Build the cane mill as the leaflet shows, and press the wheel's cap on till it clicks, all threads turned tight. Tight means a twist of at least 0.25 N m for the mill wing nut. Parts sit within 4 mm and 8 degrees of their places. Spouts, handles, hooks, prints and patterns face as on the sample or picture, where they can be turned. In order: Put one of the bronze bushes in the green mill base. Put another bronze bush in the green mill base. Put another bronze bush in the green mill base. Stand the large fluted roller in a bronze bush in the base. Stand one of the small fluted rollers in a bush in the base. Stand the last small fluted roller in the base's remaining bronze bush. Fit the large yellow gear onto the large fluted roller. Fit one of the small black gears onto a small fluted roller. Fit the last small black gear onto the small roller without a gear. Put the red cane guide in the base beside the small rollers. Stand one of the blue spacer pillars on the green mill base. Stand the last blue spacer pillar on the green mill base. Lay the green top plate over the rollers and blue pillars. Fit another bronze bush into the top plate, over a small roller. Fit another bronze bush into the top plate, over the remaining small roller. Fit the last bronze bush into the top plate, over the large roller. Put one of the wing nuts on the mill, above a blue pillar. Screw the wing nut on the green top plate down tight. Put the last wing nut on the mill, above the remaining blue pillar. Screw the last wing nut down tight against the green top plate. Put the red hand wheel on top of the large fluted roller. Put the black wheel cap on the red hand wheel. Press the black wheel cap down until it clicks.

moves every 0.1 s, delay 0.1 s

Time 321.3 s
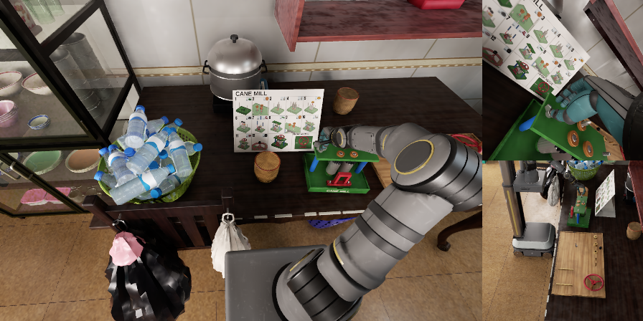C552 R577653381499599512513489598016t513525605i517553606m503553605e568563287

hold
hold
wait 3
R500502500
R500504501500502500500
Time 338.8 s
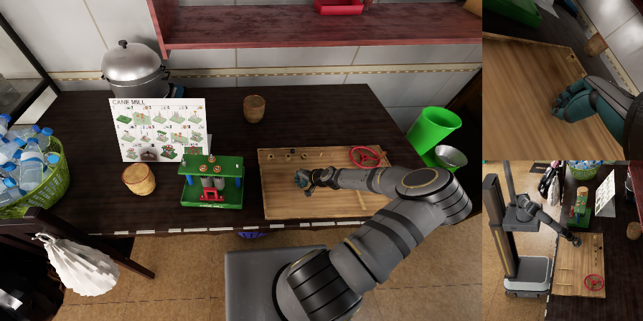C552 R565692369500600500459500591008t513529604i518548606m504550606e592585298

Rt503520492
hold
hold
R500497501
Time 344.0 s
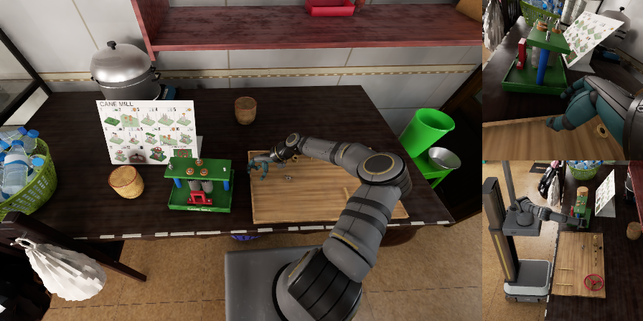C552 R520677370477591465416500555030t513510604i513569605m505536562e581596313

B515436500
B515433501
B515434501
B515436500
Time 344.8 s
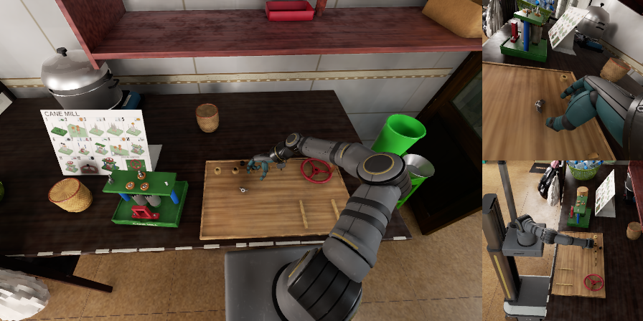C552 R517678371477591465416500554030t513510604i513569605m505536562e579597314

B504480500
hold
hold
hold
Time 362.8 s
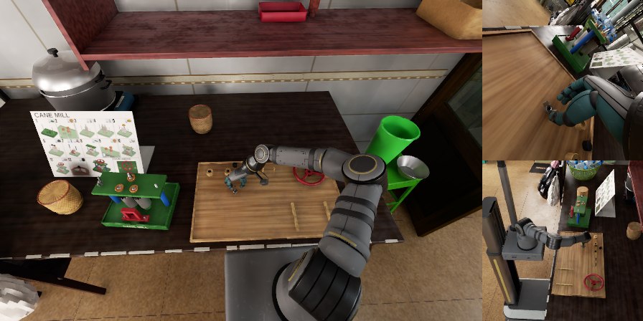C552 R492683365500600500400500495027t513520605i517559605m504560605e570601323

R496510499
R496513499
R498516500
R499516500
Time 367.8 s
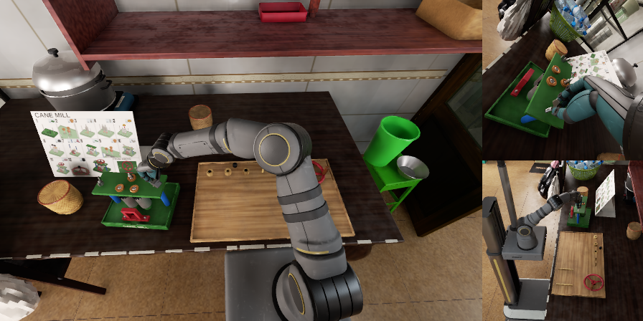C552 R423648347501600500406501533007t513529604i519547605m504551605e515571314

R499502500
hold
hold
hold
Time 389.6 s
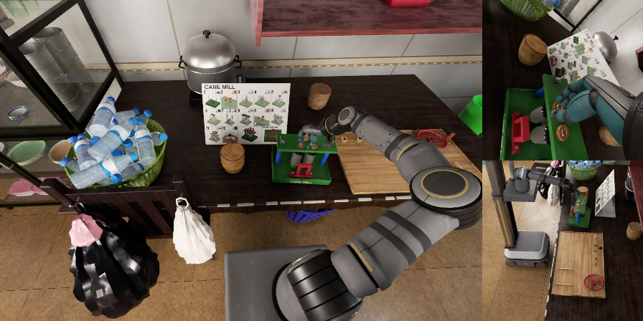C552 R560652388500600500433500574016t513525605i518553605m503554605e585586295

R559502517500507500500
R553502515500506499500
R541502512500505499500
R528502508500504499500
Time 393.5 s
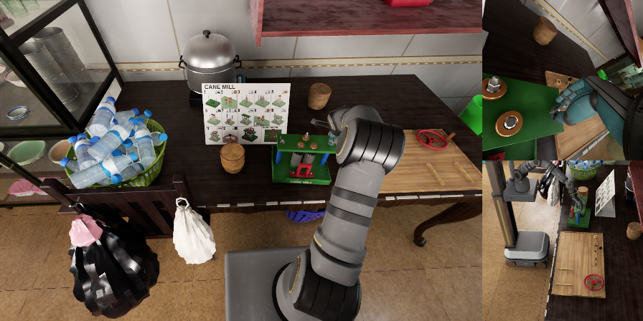C552 R588658398500600500572500569019t510523604i518553605m504555606e549572313

R501499500500526500500t506504499
R502499500500526500500t506505499
R501499500500526500500m499496498
R501499500500526500500t507506499m499495498
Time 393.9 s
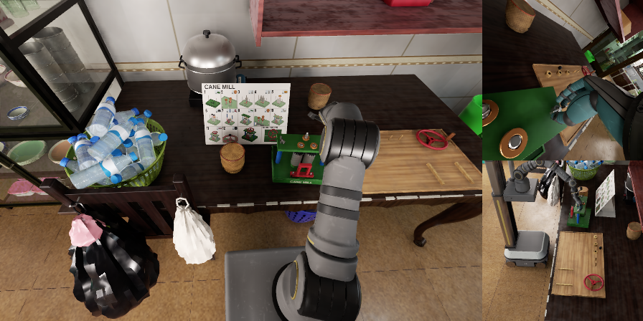C552 R588658398499600500587500549019t510523604i518553605m504555606e545574316

R501499499500526500500
R502499499500526500500t509507499
R502499499500526500500m499494498
R501499499500524500500t510508499
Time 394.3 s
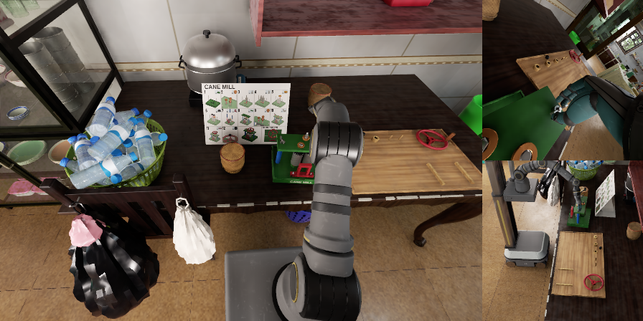C552 R589658398500600501598500518020t509522604i518553605m504555606e542581321

R501499499500519500500t511509499
R501499498499514500500t512509499m498493497
R501499498499511500500t514510499
R501499498499510500500t514510498m498492496
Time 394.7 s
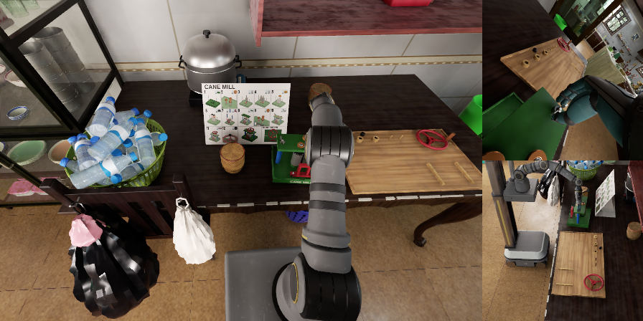C552 R589658399500600501600500502020t508522605i518553605m504556606e541585324

R500499498500509500500t515511498
R500499498500509500500t516511497m499491496
R500499499500500500500t517512497
hold
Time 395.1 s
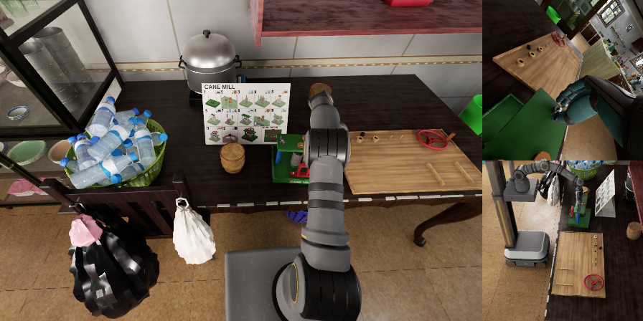C552 R589658398500600501600500493019t508523605i518553605m504556606e541588325

Rt518512496m499490495
Rt518513496
Rm499489495
Ri500501500m498490495
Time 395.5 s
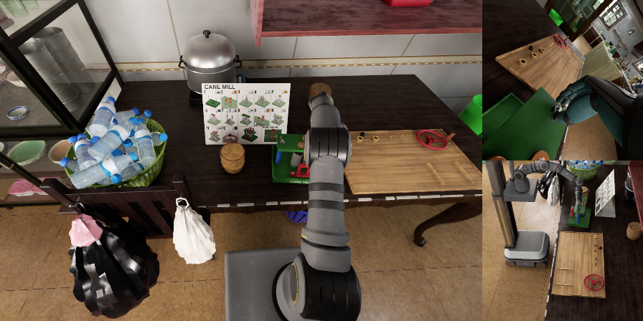C552 R589658399500600501600500497019t510523605i518553605m504556606e541587325

R500499500500500500500t519507496i500507500m498496496
R500499499500498500500t520500496i500512500m497503496
R500499499499493500500t520498496i500511500m498504496
R499498499499488500500t520497497m497506498
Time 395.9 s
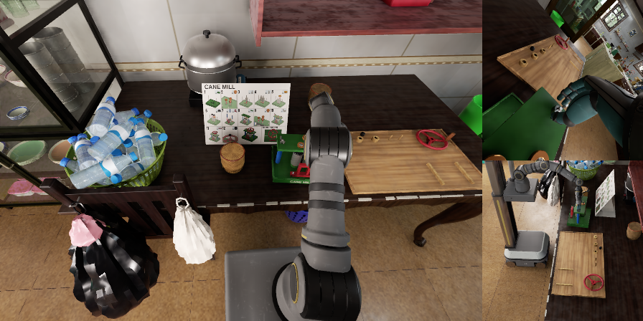C552 R589658398500600501600500500025t512522604i518561605m503558604e541586324

R498496501500484500500t517497498m498505500
R499494501500482500500t511499499m499504501
R500490499500482500500t493495502m502504502
R500485498500482500500t487495503m503502502
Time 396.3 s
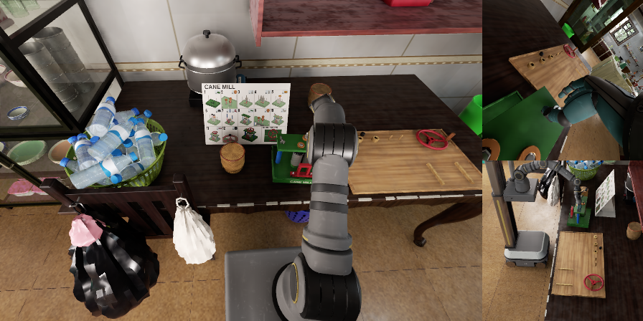C552 R589657398500600500598500520036t529516602i518566605m500565603e541580321

R504481498500484500500t486496503
R510479497500485500500t489498501
R520483495500485500500m501500501
R530490493500483500500
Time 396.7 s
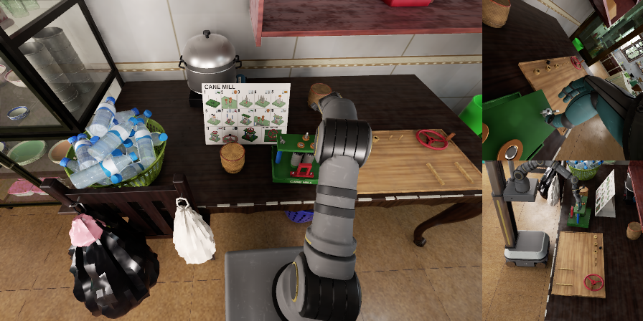C552 R590651398500600500593500536041t515513605i518566605m503566605e543575318

R537500491500481500500
R542509490500479500500
R542515490500479500500
R540518491500480500500
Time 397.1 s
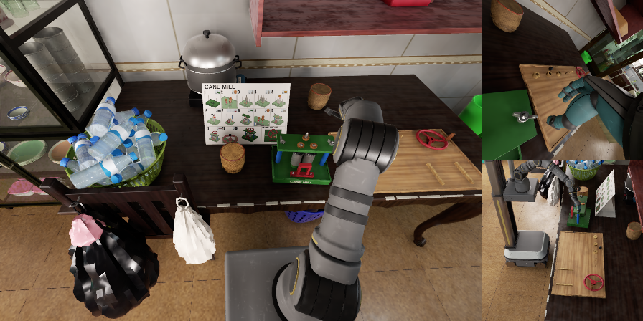C552 R602651395500600500583500555041t513513604i518566605m504566606e550572314

R532517493500483500500
R524513495500488500500
R514508497501493500500
R507504498
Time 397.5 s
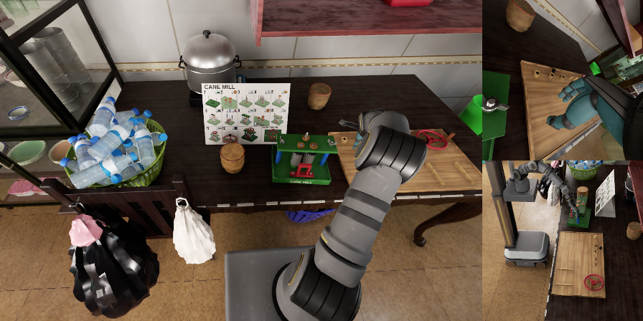C552 R613657392500600499572500570041t513513604i518566605m504566606e561575311

hold
R500500500500499500500
hold
hold
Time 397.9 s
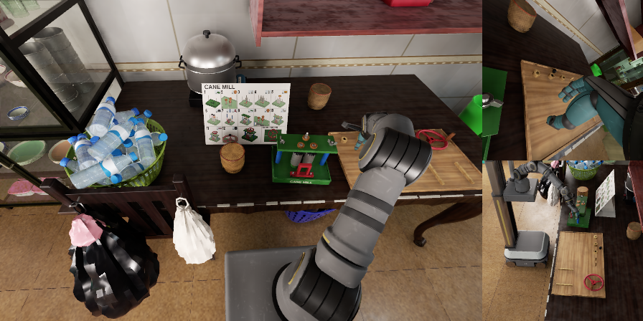C552 R614657392500600500570500571041t513513604i518566605m504566606e563576310

hold
B500499500
B502495500
B505487500
B508478500
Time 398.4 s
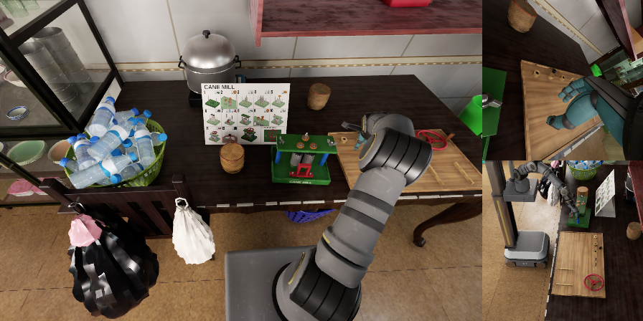C552 R614657393500600500570500571041t513513604i518566605m504566606e564576310

B511469500
B514462500
B517455500
B519449500
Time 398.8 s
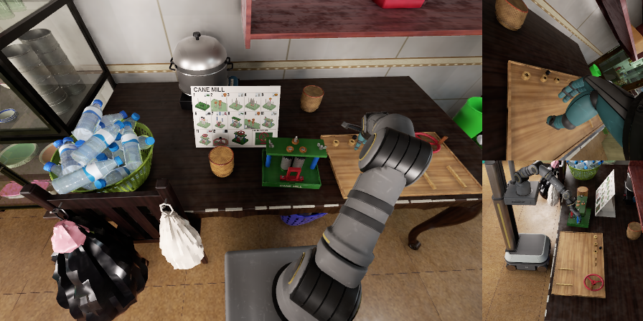C552 R621656387500600500570500571041t513513604i518566605m504566606e569575303

B521443500
B522439500
B523435500
B525433500
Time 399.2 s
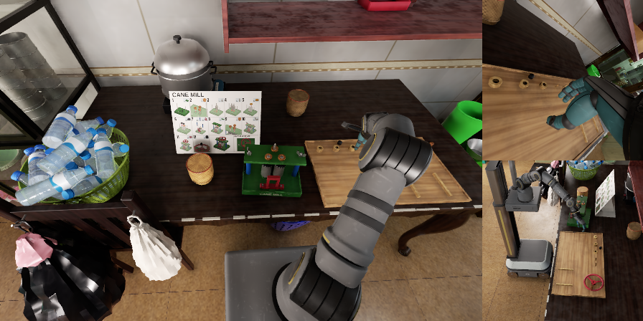C552 R623652395500600500570500572041t513513604i518566605m504566606e570571312

B526431500
B525431500
B525432500
B524434500
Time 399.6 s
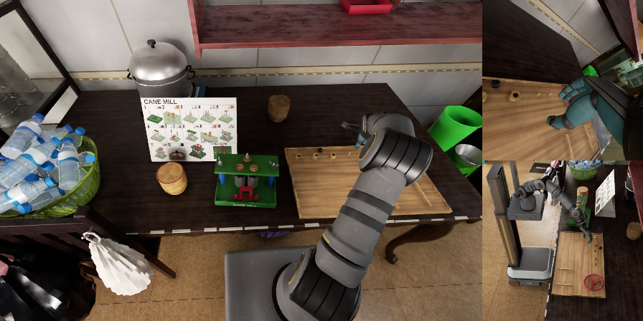C552 R624656392500600500570500571041t513513604i518566605m504566606e573574310

B523436500
B522440500
B520445500
B518451500
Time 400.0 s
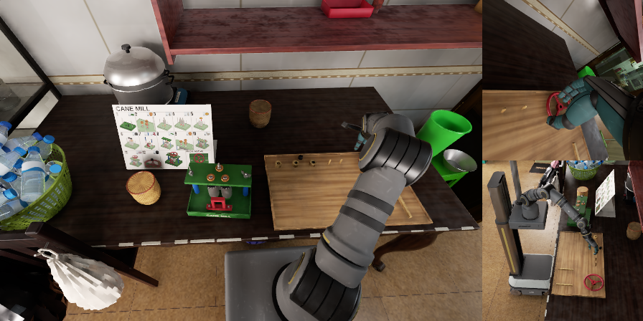C552 R621653394500600500570500571041t513513604i518566605m504566606e567571310

B515458500
B513465500
B510473500
B507481500
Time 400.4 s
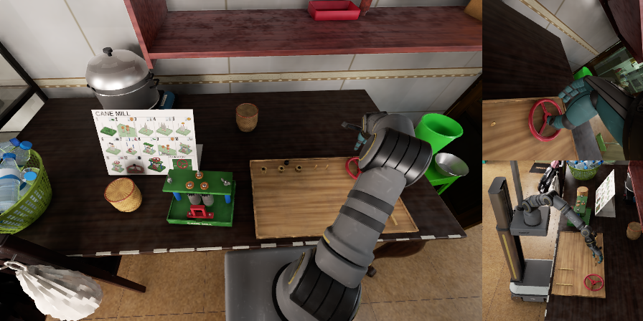C552 R621654392500600500570500571041t513513604i518566605m504566606e568572310

B504490500
hold
hold
hold
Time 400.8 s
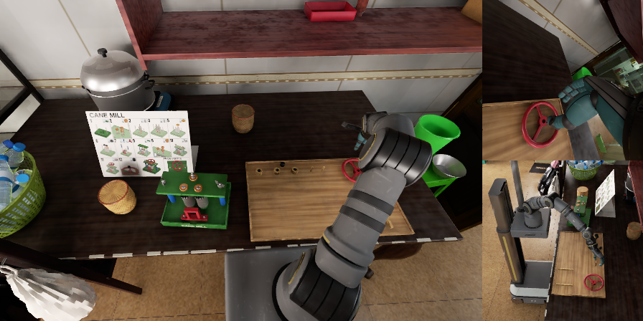C552 R622656390500600500570500572041t513513604i518566605m504566606e572574307

hold
hold
R502504500500498500500
R505510499500496500500
R511521498500491500500
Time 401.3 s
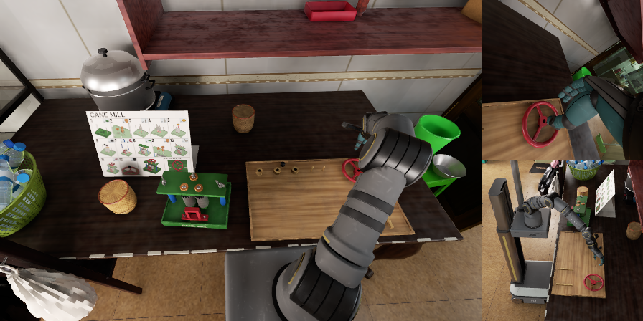C552 R623656390500600500569500572041t513513604i518566605m504566606e573575307

R516530497500487500500
R520539497500483500500
R523544496500481500500
R523547496501480500500
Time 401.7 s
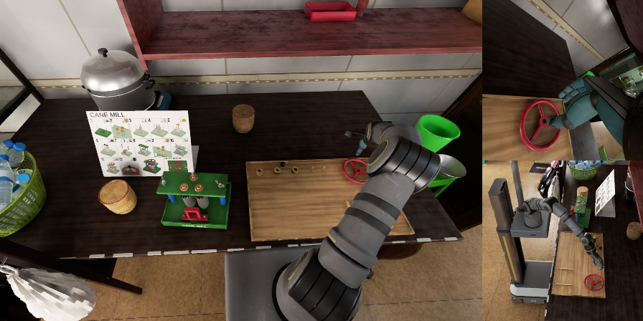C552 R627665389500600500560500580041t513513604i518566605m504566606e580580306

R523546496501480500500
R519542496501483500500
R516537497501486500500
R510528497
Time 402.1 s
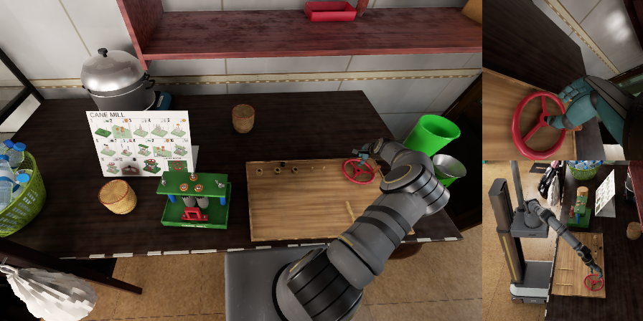C552 R634680388500600500540500592041t513513604i518566605m504566606e593597302

R506519498500495500500
R502509499
hold
hold
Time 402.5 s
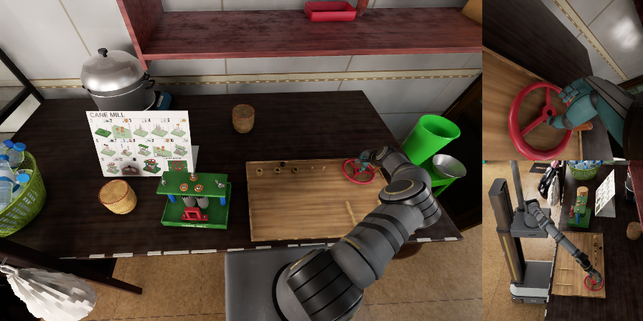C552 R637688387500600500533500594041t513513604i518566605m504566606e596606301

hold
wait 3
R500502499500500499500
R501505498
R501509497
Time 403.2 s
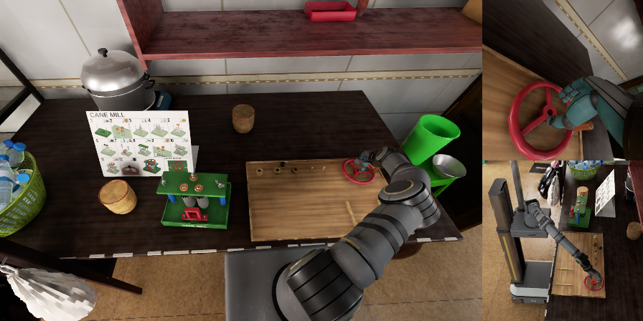C552 R637689387500600500533500595041t513513604i518566605m504566606e596606301

R501513497501501499500
R501515497
R500516498
R500514499
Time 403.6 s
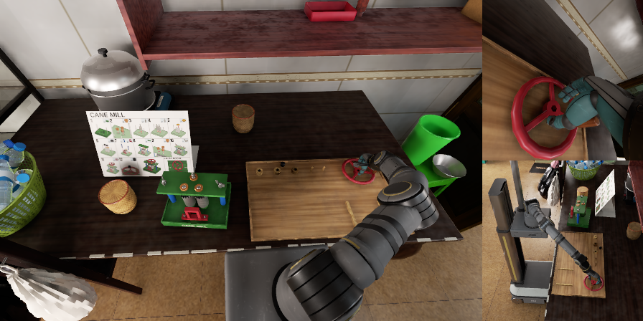C552 R638693386501600501533499594041t513513604i518566605m504566606e596608301

R500510500
R500506501
hold
hold
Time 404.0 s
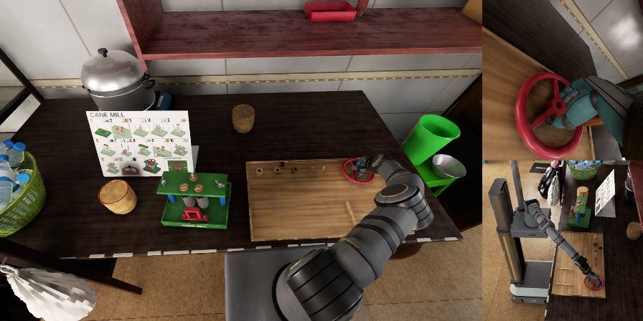C552 R638696386501600501533499594041t513513604i518566605m504566606e596611301

hold
Rt500503500i500497500m500497500
Rt500505500i500495500m500494500
hold
Rt500505500i500495500m500494500
Rt500504500i500499500m500494500
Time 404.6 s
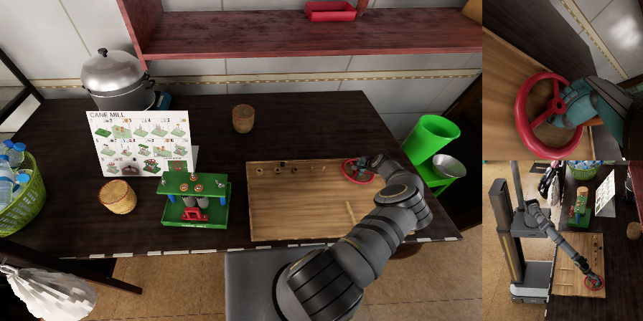C552 R638696386501600501533499594033t513516604i518562605m504561606e596611301

Rt500504500m500494500
Rt500499500i500501500m500494500
Rt500502499i500498499m500499499
Rt501508498i500494499m500498498
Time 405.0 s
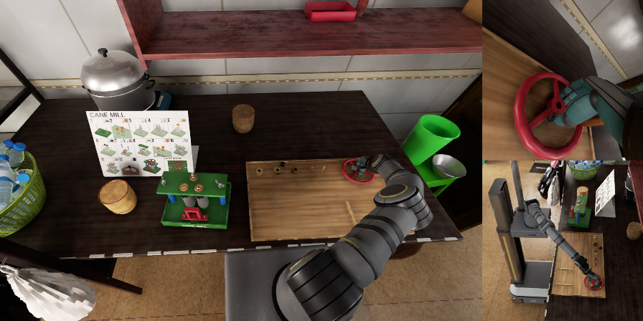C552 R638696386501600501533499594028t513517604i518561605m504556605e596611301

Rt501515497i500491498m500497498
Rt501516497i500491499m500496499
Rt501510498i500494499m500497499
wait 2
R499497500
R499493500
R495486500
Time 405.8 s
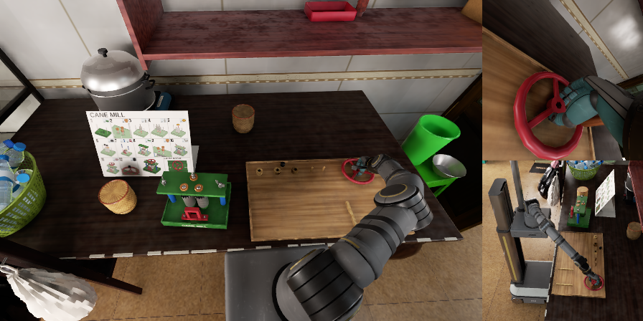C552 R637696386501600501533499594027t513519604i518560605m503556605e596611301

R489480501500499500500i499493499
R473477501t500512498i499492499m500496499
R458475501t501513497i499491498
R445475501499499500500t501514497
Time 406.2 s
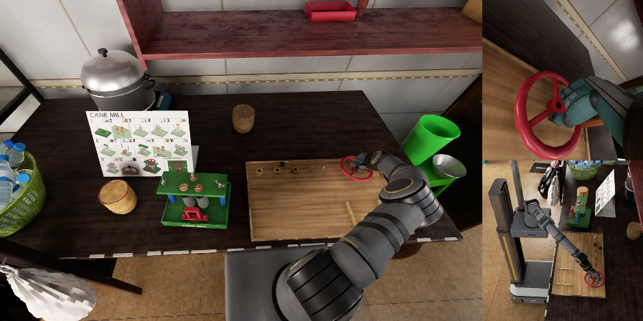C552 R632690386501600501533499595026t513519604i518560606m503556605e595605301

R438475501499498500500
R435476500
R433476499
R433476499500499500500
